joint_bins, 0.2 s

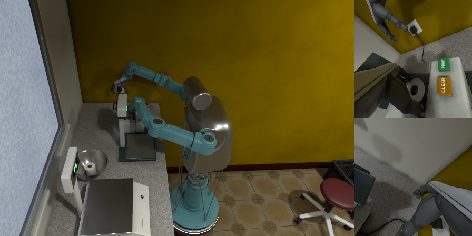R joints 92 57 -53 84 -113 92 -145, 583 -396 1108, -7 11 -99, 97 -24 -10, 96, tips 15 -12 123, 21 106 124, 4 106 125. L joints 105 -19 -93 56 77 -57 35, 515 -227 1006, 0 0 -100, -70 71 0, 39, tips 16 -10 125, 15 -82 125, 6 -44 63. Torso joints 278. Camera 459 1283 2178, -15 -78 -61, -99 12 9

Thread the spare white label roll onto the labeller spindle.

128 128 128 128 128 128 128 255 128 128 128 128 128 128 128 128 128 128 128 128 128 128 128 128 112 128 130 128 128 126 128 128 128 128 128
